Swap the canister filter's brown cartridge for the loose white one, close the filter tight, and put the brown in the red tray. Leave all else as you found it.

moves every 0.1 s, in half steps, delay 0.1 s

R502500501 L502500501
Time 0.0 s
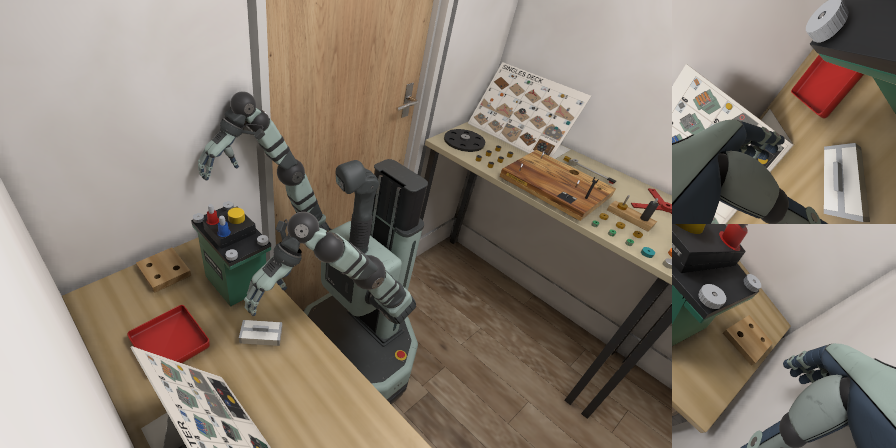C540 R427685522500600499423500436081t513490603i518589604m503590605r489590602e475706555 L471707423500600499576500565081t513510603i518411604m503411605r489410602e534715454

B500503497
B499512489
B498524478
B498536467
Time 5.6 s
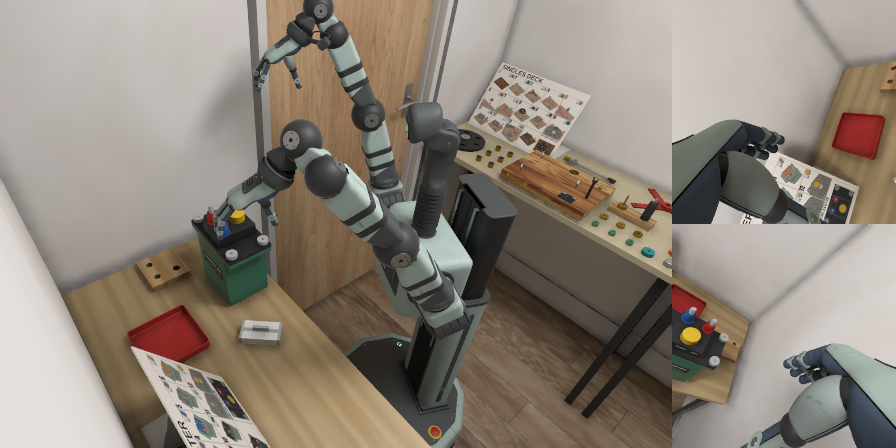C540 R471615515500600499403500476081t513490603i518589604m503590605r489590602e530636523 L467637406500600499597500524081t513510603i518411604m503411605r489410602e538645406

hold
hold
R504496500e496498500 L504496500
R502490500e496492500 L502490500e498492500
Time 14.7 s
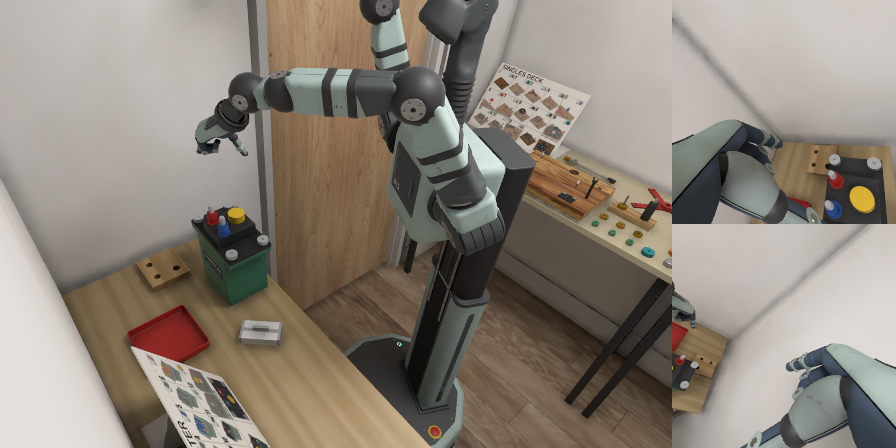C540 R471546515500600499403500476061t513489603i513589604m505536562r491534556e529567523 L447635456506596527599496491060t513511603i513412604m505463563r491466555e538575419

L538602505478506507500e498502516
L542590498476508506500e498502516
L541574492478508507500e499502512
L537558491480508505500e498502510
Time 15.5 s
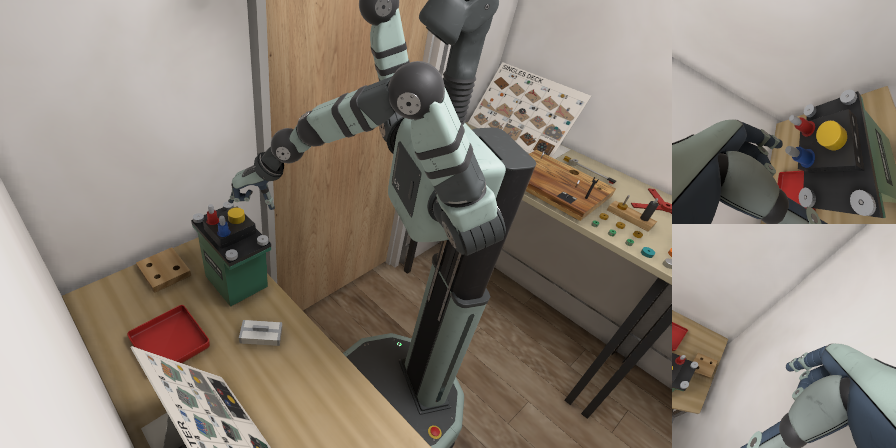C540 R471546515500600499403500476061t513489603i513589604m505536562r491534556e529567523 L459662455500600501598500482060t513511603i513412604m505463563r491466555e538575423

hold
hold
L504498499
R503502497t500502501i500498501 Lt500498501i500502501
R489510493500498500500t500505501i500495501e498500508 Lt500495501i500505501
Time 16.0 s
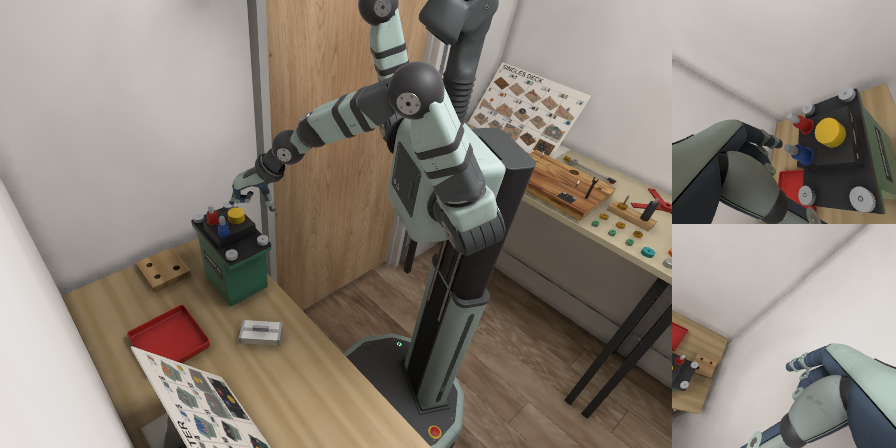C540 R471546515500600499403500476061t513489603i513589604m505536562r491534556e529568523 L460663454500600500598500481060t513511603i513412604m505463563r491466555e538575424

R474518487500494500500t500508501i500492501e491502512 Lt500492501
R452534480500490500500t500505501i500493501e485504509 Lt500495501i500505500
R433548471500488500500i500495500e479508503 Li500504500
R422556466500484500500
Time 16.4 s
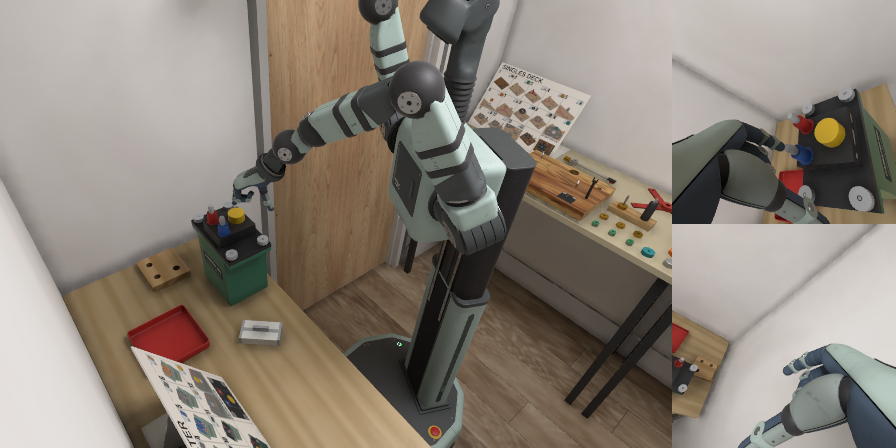C540 R462552512500600499404500471050t513496604i513581605m505536562r491534556e527568525 L460662455500600500598500482051t513504604i513419605m505463563r491466555e538575424

R419560463502482500500
R425566462501482502500t500500499 Lt500499500
R433574463500480502500t500502499 Lt500498499
R441580464498478500500t500503499 Lt500497500
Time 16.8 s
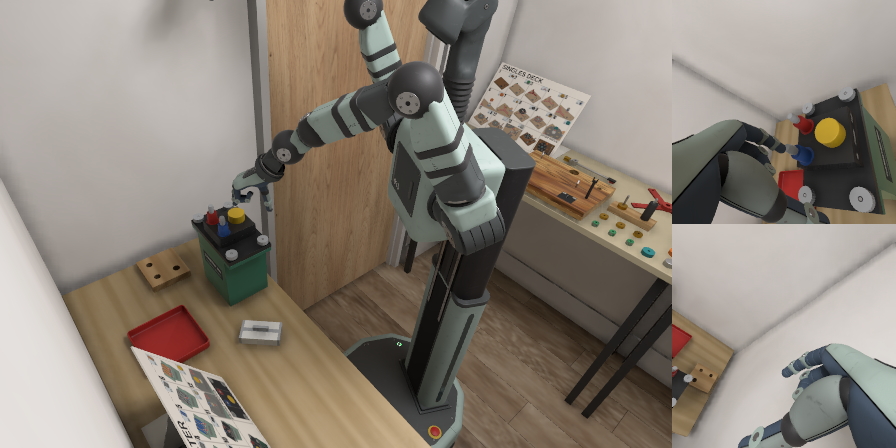C540 R446565505500600500408500460048t513497605i513578605m505536562r491534556e521571525 L459663454500600500598500482049t513503605i513421605m505463563r491466555e538575424

R447586466500476500500t500506501i500493501m500500499r500500499 Lt500497501i500506501
R451592467500474502500t500502500i499500500m500501500r501500500 Lt500483501i501520500m500500498r500500498
R455594466500474502500 Lt499500500i499500500m500500499r501500500
R461598467500474500500m500500501 Lt500488500i500510500m500500499r500500499
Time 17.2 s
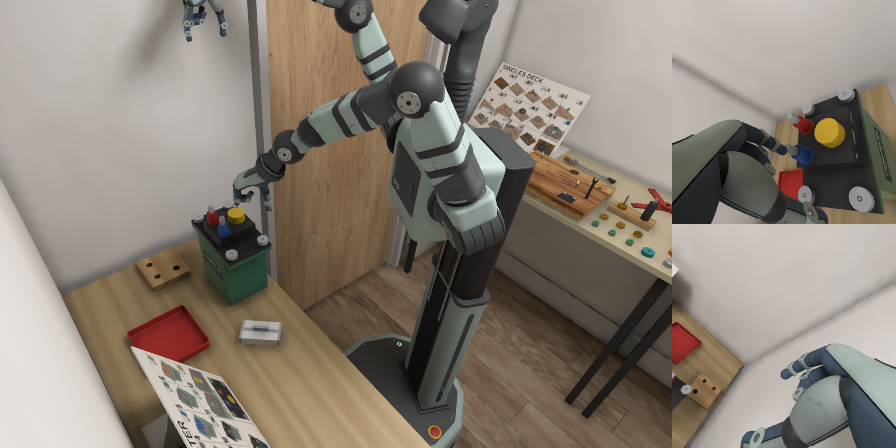C540 R431587497500600500418500442043t513501605i513576606m505537562r492534555e514574525 L460662454500600500598500482034t513494606i513432606m505463562r491466555e538575424

R469600469500472500500i500502500 Lt500508498i499488499m500500501r500500501
R475602469498472500500r499500500
R481602470498472500500 Lt500508499i500490499
R486604472500472500500
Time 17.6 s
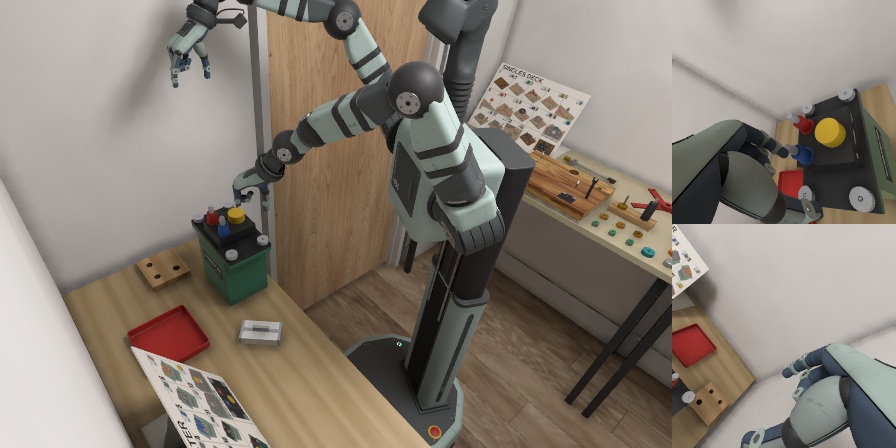C540 R424606491500600500431500428045t513501604i512579605m505536563r492534555e508578525 L460662454500600500598500482040t513496605i512425606m505463562r492466555e538575424

R490606473500470502500
R494608474500470502500
R498608475500470500500
R504606474500470500500
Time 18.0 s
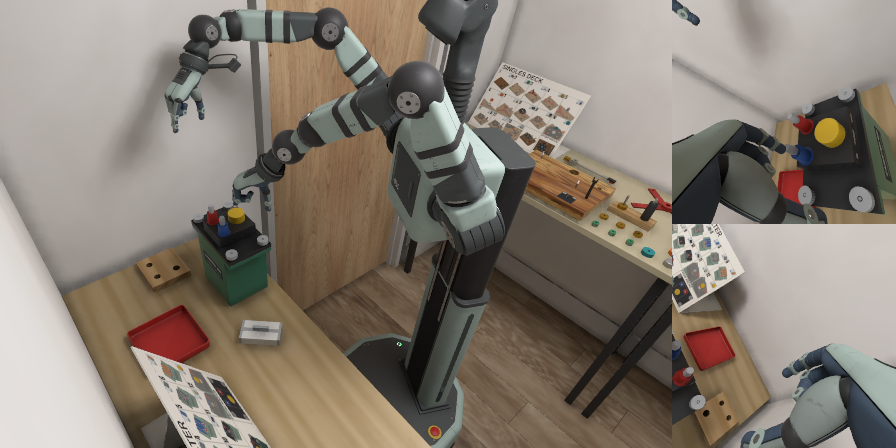C540 R421630485500600500448500414045t513500604i512579605m505536563r491534555e501584523 L460662454500600500598500482045t513500605i513421605m505463562r492466555e538575424

R510606478500472500500
R511600480500472500500
R513590481500474500500
R512566485498482500500
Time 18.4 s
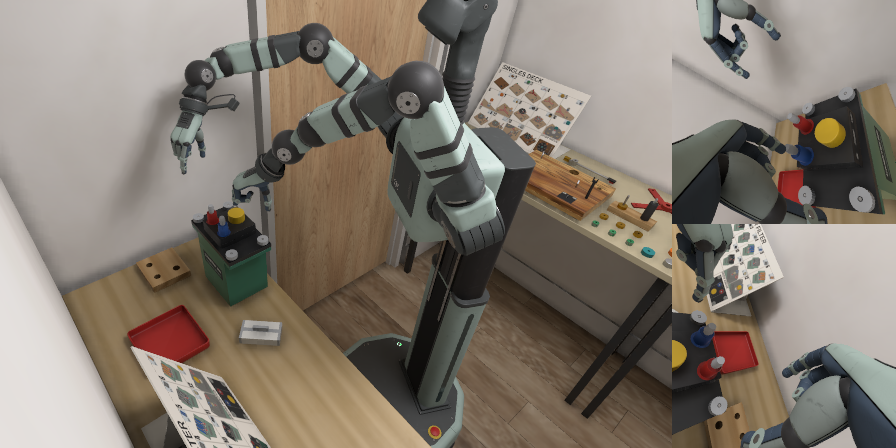C540 R422654481500600500469500405045t513500604i512579605m505536563r491534555e493592520 L460662454500600500598500482045t513500605i513421605m505463562r492466555e538575424

R509542490500488500500
R508518494
R505504497
R504498499
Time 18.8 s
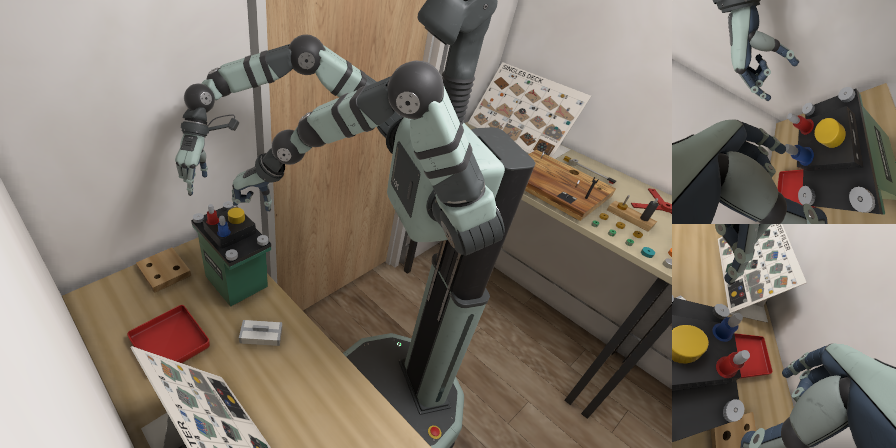C540 R423665478500600500478500402045t513500604i512579605m505536563r491534555e489597519 L460662454500600500598500482045t513500605i513421605m505463562r492466555e539575424

hold
hold
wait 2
R507496498 L505498497
hold
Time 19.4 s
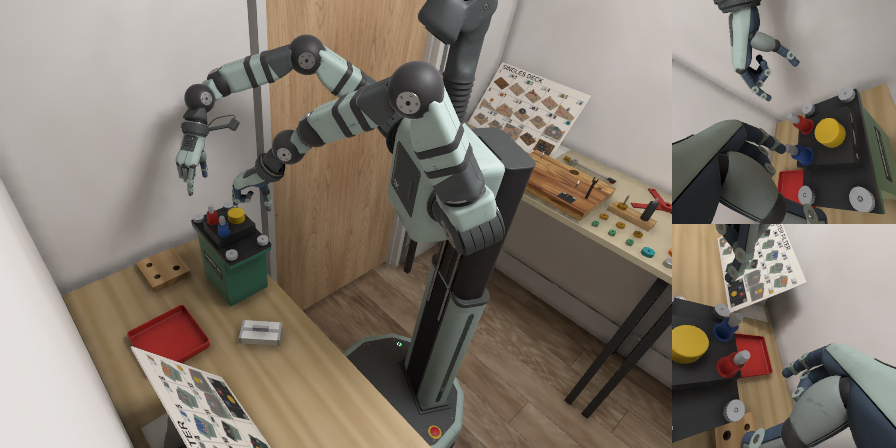C540 R423665479500600500478500402045t513500604i512579605m505536563r491534555e489597519 L460662454500600500598500482045t513500605i513421605m505463562r492466555e538575424

hold
hold
hold
R500512498500502500500 L497512512e480512497
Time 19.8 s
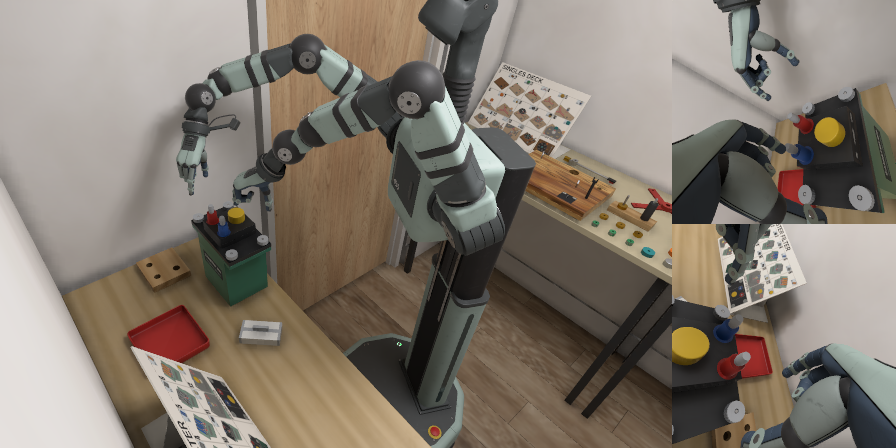C540 R423664478500600500478500402045t513500604i512579605m505536563r491534555e490597519 L460662454500600500598500482045t513500605i513421605m505463562r492466555e539575424

R500526500500504500500 L493526529500504500500e463524499
R498544501500506500500 L486544548500508500500e451536514
R496558501500510500500 L480554557500508500500e442548518
R493566502500510500500 L487554544500506500500e449544514
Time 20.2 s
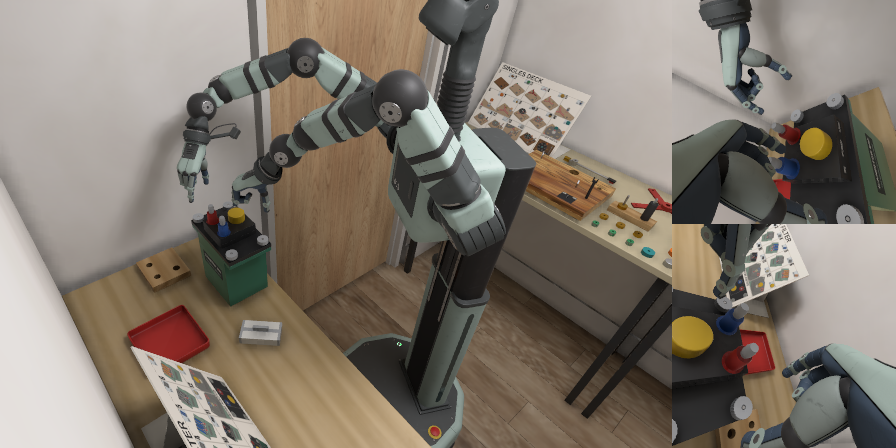C540 R422672479500600500475500403045t513500604i512579605m505536563r491534555e488599518 L457670462500600500598500478045t513500605i513421605m505463562r492466555e532579425

R496568501500510500500 L497548522e465532510
R500556498 L505534505e477522502
R505544497500502502500 L511524497501500502500e484516492
R505534497 L514524495e482518489
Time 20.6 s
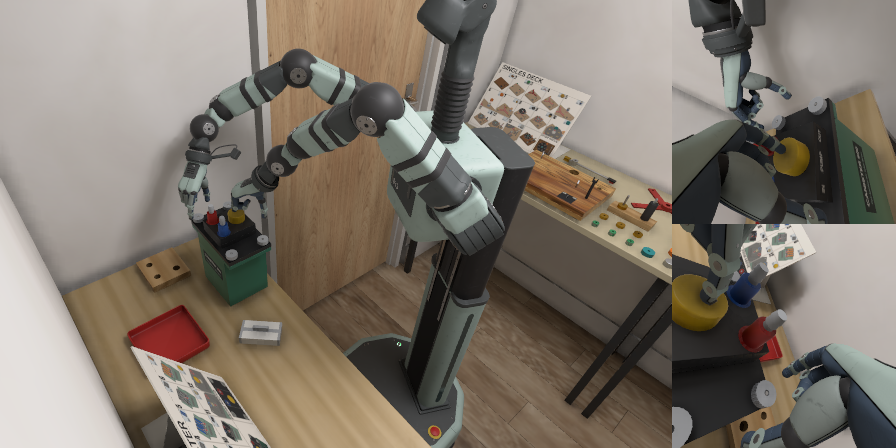C540 R421686479500600500469500405045t513500604i512579605m505536563r491534555e485604516 L455678467499600500597501476046t513500605i512421605m505463562r492466555e525586427

R502526499 L509528496e480520491
R498514500 L505528495i501505501
Li501506501
Li501507502
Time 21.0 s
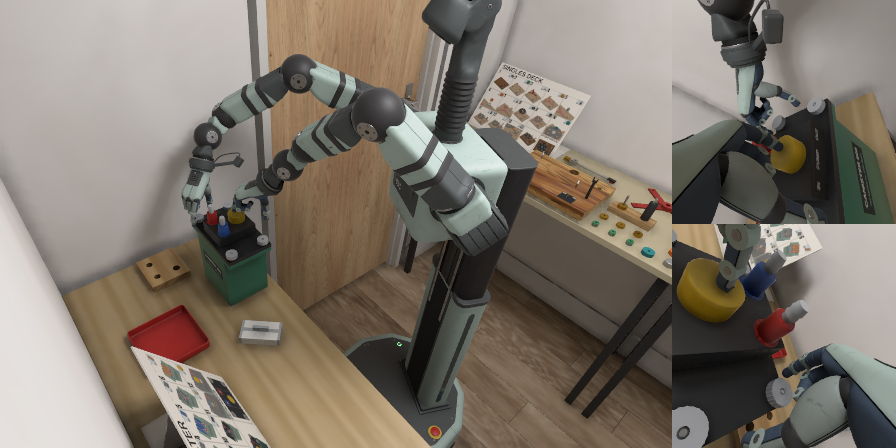C540 R422690479500600500469499405045t513500604i512579605m505536563r491534555e483608515 L456679467495600502597505476047t513500605i512417604m505463562r492466555e523587425

R498502500 Li501508502
hold
Li502509502
R496500499
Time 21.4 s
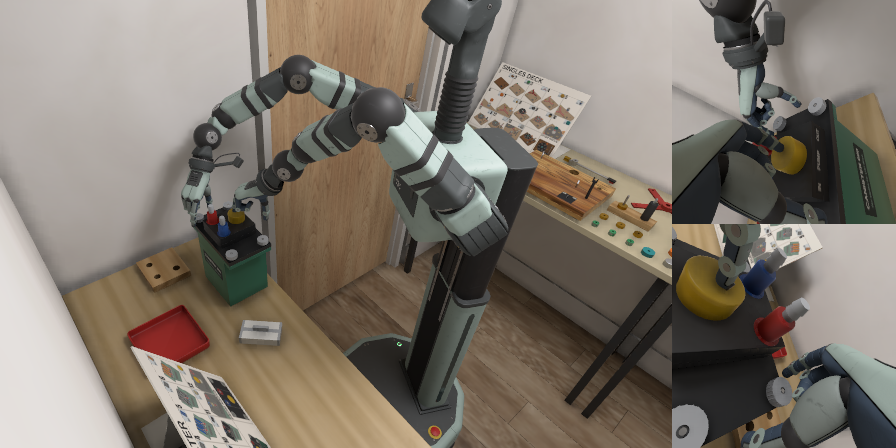C540 R422690479500600500469499405045t513500604i512579605m505536563r491534555e483608515 L456679467495600502597506476047t513500605i512418605m505463562r492466555e523587424

R494502500 Li502510501
hold
Li502510501
L509526496i502510501
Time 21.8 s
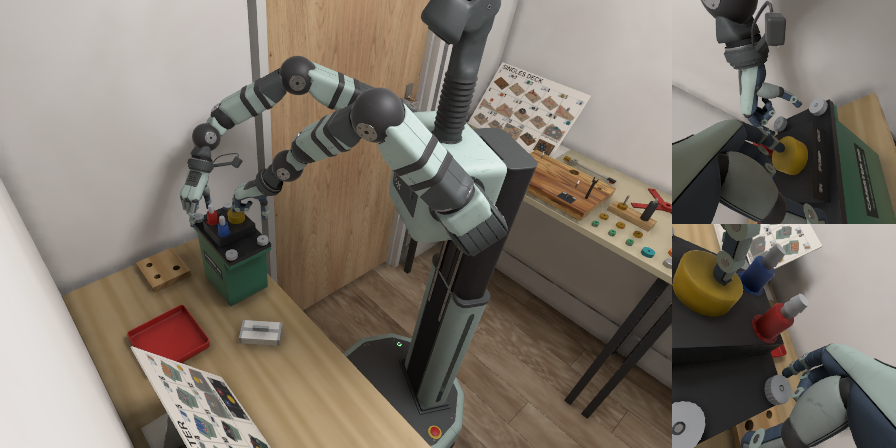C540 R421691479500600500469500405045t513500604i512579605m505536563r491534555e483609516 L456679467494600502597506476046t513500605i512419605m505463562r492466555e523587424

Li502510502
R506498501 Li501511502
R523498514
R536500528 Li501512502
R529500534 Li501512501
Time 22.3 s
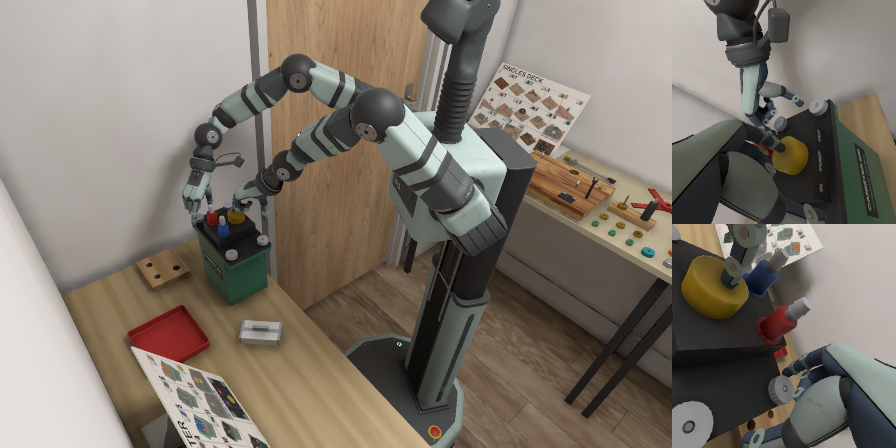C540 R423691480500600500469500405045t513500604i512579605m505536563r491534555e484607516 L456679467494600502597506476046t513500605i513419605m505463562r492466555e523587424

R512500536i500498500
R489500534 Li502514501
R472500530i499496500
R459502516i498496500
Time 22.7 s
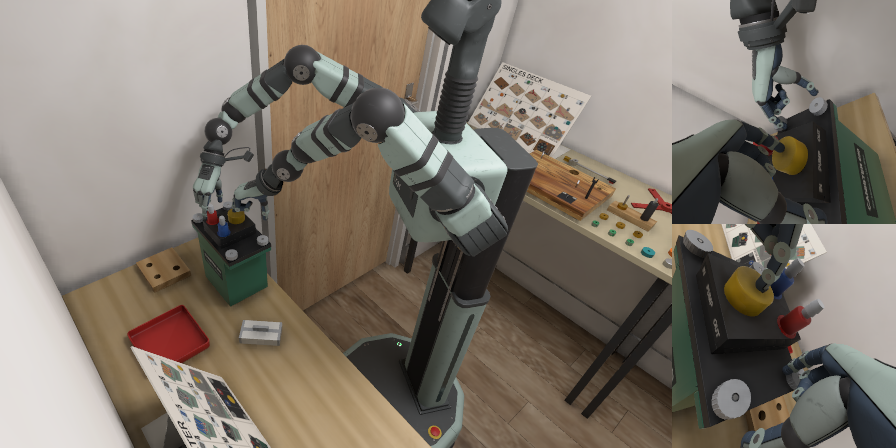C540 R426690488500600499470499405045t513500604i517580605m505536563r491534555e485605520 L456679467495600502597506476047t513500605i513419605m505463562r492466555e523587424

R456502495i495499500 Li501516502
R471502474i497502500
R489500462i497505499
R510500459i498506499 Li503513501
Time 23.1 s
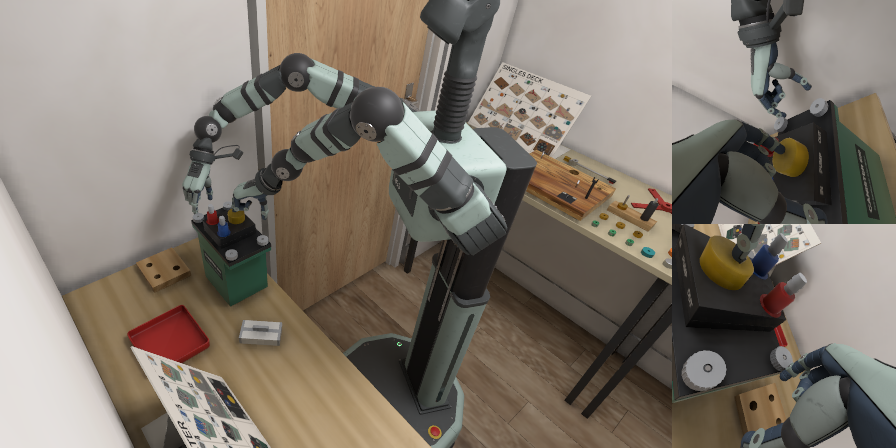C540 R419691488500600499469499405042t513500604i512573606m505536563r491534555e483610521 L455679467494600502597506477045t513500605i512422605m505463562r492466555e523587424

R527500468i500507499
R539498483i502505499
R539498502i503501500
R530498522i503498501
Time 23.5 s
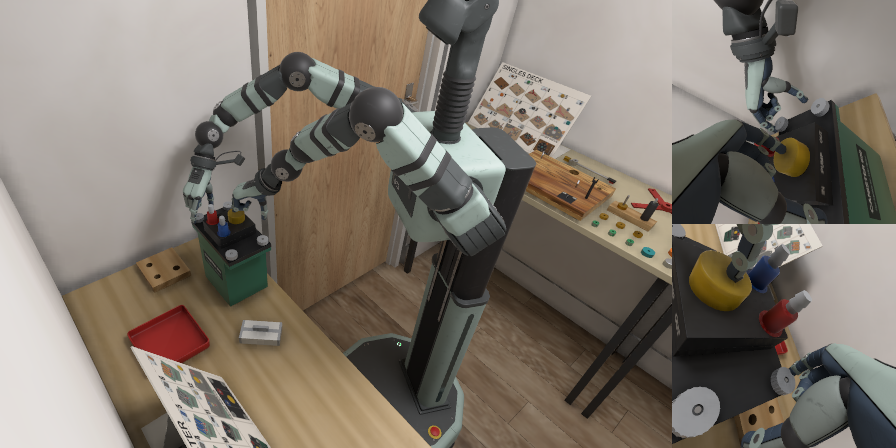C540 R423691482500600499468499405047t513501604i510583604m505536563r491534555e484606516 L455679467494600502597506476045t513500605i513422606m505463562r492466555e523587424

R512500534i502496501
R491500537i501494502 Li501515501
R474500530i499492502
R461502515i498492502 Li501516501
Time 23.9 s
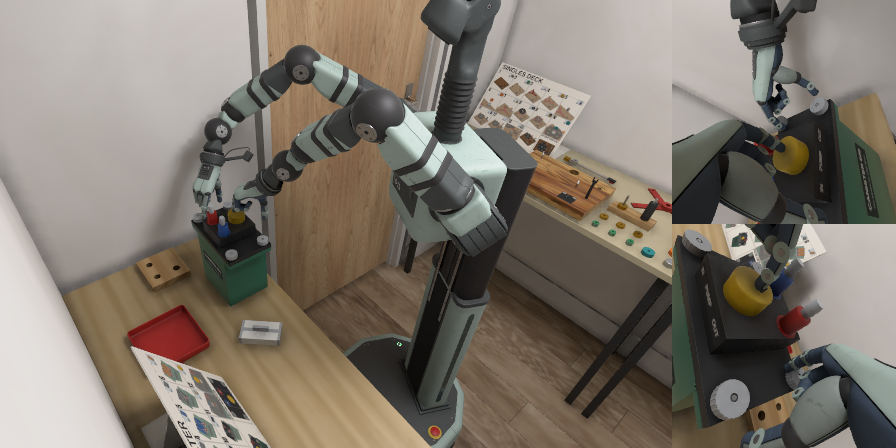C540 R427690487500600499470499405048t513500604i516584604m505536563r491534555e485604519 L456679466495600502597506477046t513500605i513420605m505463562r492466555e523587424

R455502499i494493500 Li501517501
R467502475i496501499 Li502518501
R487502462i496503499
R510498459i497506499
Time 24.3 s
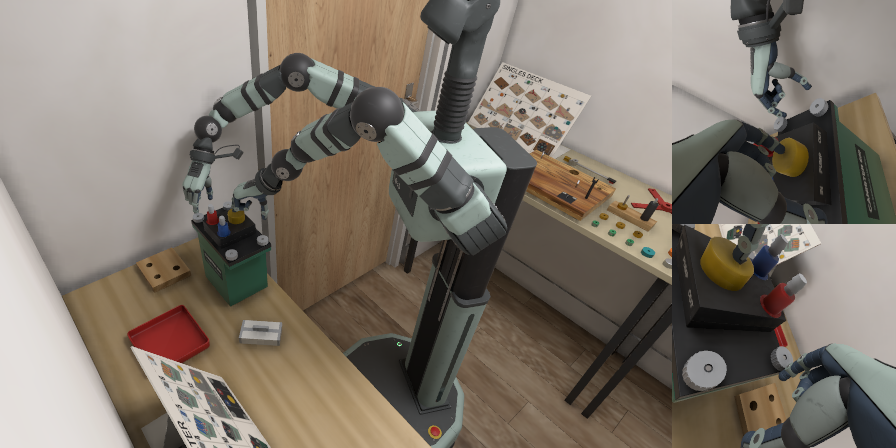C540 R419691488500600500469500405041t513500604i514571606m505536563r491534555e483610521 L455679467494600502597506477045t513500605i512422605m505463562r492466555e523587424

R527498466i499508499
R539500483i501507499
R543498503i502502500
R531498522 Li501515502
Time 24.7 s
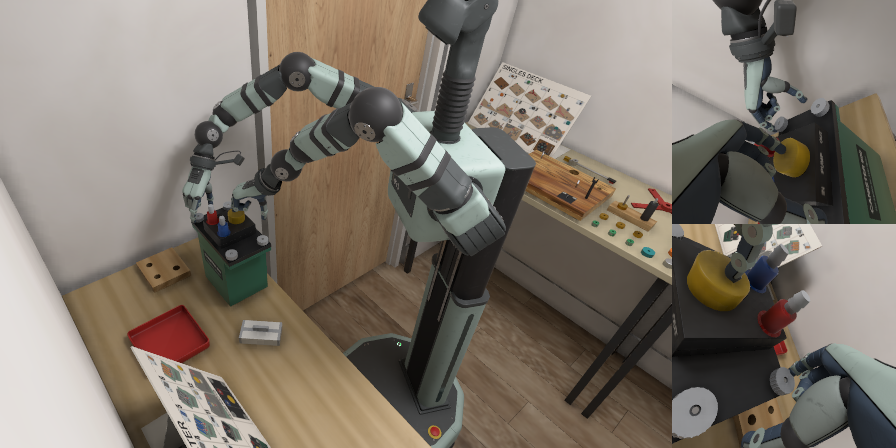C540 R423691482500600499468499405046t513501604i509582604m505536563r491534555e484606516 L455679467494600502597506476045t513500605i513422605m505463562r492466555e523587424

R514500534i503496501
R493500537i502493502
R473500532i500491502 Li501517501
R461502517i498491501 Li501518501
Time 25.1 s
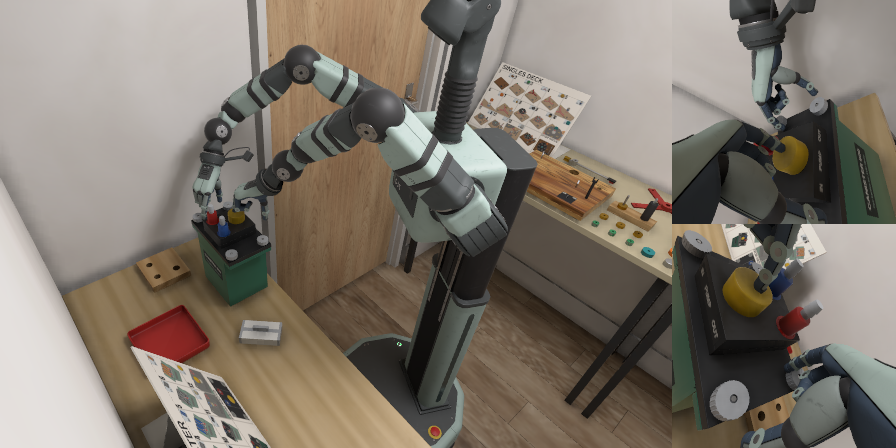C540 R427690487500600499470499405048t513500604i516585604m505536563r491534555e485604519 L456679467495600502597506476046t513500605i513419606m505463562r492466555e523587424

R455502499i495492501 Li501519501
R465502477i495501499
R486502464i496504499 Li503518501
R510500459i496507499 Li503516500
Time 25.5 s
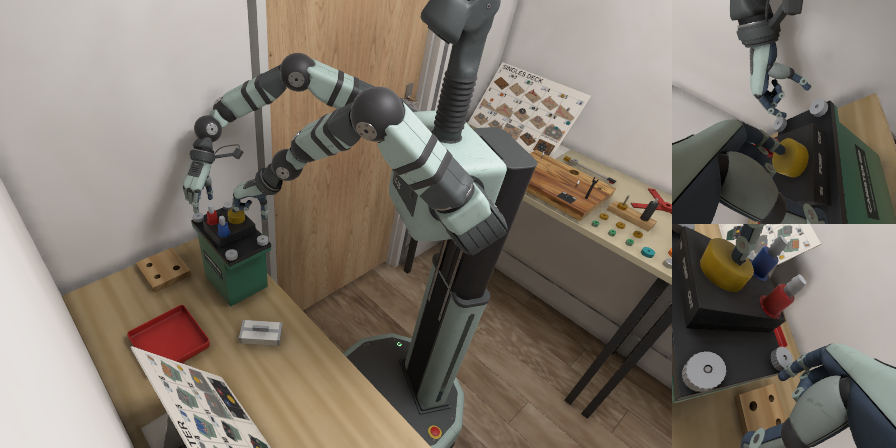C540 R419690488500600499469499405041t513500604i514571606m505536563r491534555e483610521 L455679467494600502597506477045t513500605i511422606m505463562r492466555e523587424

R527498466i498509499
R539498483i500508499 Li503515500
R543498502i501502500
R532498520i502498501 Li502515500
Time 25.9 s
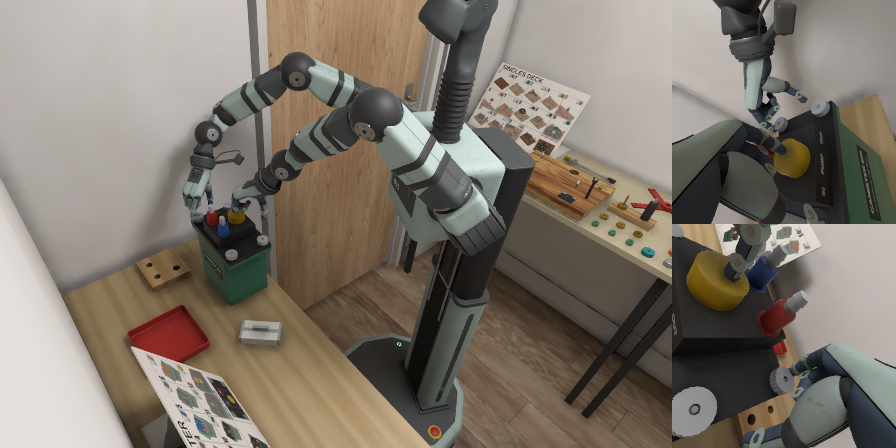C540 R423690482500600499468499405046t513501604i509582604m505536563r491534555e484606516 L455679467494600502597506476044t513500605i513423605m505463562r492466555e523587424

R514500534i503495501
R494500540i502493502
R475500533i500491502 Li501517501
R460500519i498490502 Li501518501
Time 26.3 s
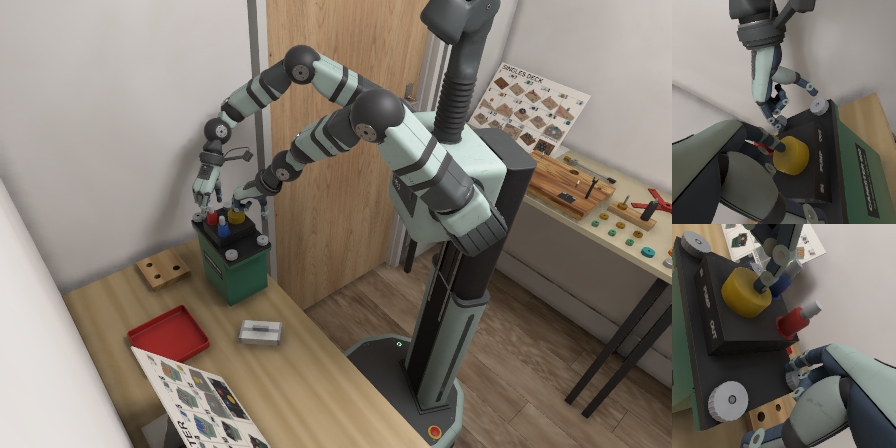C540 R427690487500600499470499405048t513500604i516585604m505536563r491534555e486603519 L455679466495600502597506477046t513500605i514420605m505463562r492466555e523587424

R454502503i494489501
R456504487i490490501 Li501521502
R467504477i485492500
R484506475i484494499 Li501524502
